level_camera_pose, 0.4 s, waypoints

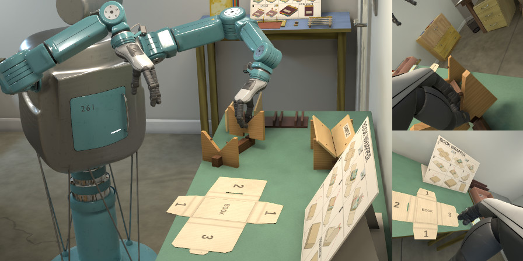R -166 500 1631, 0 100 0, 56 0 -83, 96, tips 15 -12 123, 21 106 124, 4 106 125. L 109 698 1919, -2 100 -4, 65 4 76, 5, tips 15 -35 124, 19 -56 126, 5 -56 125. Base. Camera 777, -2 35 94, 100 6 0
R459625658500600500556500417096t500500500i500500500m500500500 L527675730498600496565504576005t500500500i500500500m500500500 B500500500

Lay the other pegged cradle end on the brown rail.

L527677730498600496565504576000t503474489i500520491m500506497
